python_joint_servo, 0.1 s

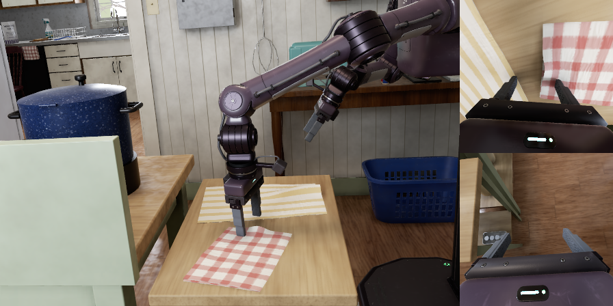R joints 0 44 -44 131 -7 -77 66, 403 -122 794, 56 0 -83, 0 -100 0, 110. L joints 83 42 -115 46 -65 23 78, 561 429 740, -3 -11 -99, 34 93 -11, 80. Torso joints 674. Camera 449 1464 1224, 13 -95 -29, -99 -11 -8
right.servo_j([0.005, 0.769, -0.766, 2.290, -0.126, -1.350, 1.149])
right.gripper.move(0.110)
left.servo_j([1.444, 0.737, -2.009, 0.794, -1.128, 0.397, 1.364])
left.gripper.move(0.080)
torso.move(0.674)

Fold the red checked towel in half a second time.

right.servo_j([0.004, 0.767, -0.765, 2.290, -0.127, -1.352, 1.148])
left.servo_j([1.467, 0.849, -2.020, 0.954, -1.121, 0.353, 1.255])
